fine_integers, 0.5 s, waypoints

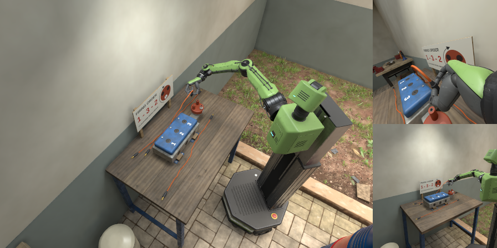R 454 -529 219, 23 78 -59, 97 -19 14, 3, tips 17 33 107, 19 58 109, 6 45 63, -10 43 56. Base. Camera 766 610 1389, -15 -60 -78, -97 22 1
45404,-52908,21912,-18246,-16170,-10620,318,1743,3334,10653,1905,5786,10902,622,4517,6255,-994,4317,5585,0,0,0

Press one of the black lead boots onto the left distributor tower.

44583,-49521,19702,-17541,-14302,-10445,0,1923,4853,9838,2142,4267,9886,622,4617,6155,-994,4417,5485,-2,0,4
